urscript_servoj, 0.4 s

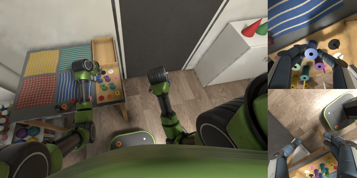R joints -11 -9 134 -25 -93 -148, 418 -202 134, 0 0 -100, -87 50 0, 60, tips 0 -39 145, 12 38 146, -12 38 146. L joints -4 12 97 17 -73 154, 592 157 60, 0 0 -100, 86 -50 0, 21, tips 0 19 144, 12 -20 146, -12 -20 146. Torso joints 603. Base. Camera 94 -12 808, 43 -8 -90, -18 -98 0
servoj([-0.1977, -0.1538, 2.3465, -0.4419, -1.6227, -2.5769]) # right
rq_move(134) # right
set_thumb([0.000, -0.039, 0.145]) # right
set_index([0.012, 0.038, 0.146]) # right
set_middle([-0.012, 0.038, 0.146]) # right
servoj([-0.0632, 0.2109, 1.6990, 0.3031, -1.2805, 2.6847]) # left
rq_move(212) # left
set_thumb([0.000, 0.019, 0.144]) # left
set_index([0.012, -0.020, 0.146]) # left
set_middle([-0.012, -0.020, 0.146]) # left
set_torso([0.603])
set_base([0.000, 0.000, 0.0000])

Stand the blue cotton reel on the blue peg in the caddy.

rq_move(133) # right
set_thumb([0.000, -0.040, 0.145]) # right
set_index([0.012, 0.039, 0.146]) # right
set_middle([-0.012, 0.039, 0.146]) # right
servoj([-0.0638, 0.2031, 1.6736, 0.3059, -1.2478, 2.6742]) # left
rq_move(242) # left
set_thumb([0.000, 0.004, 0.139]) # left
set_index([0.012, -0.006, 0.141]) # left
set_middle([-0.012, -0.006, 0.141]) # left
set_base([0.000, 0.000, -0.0001])
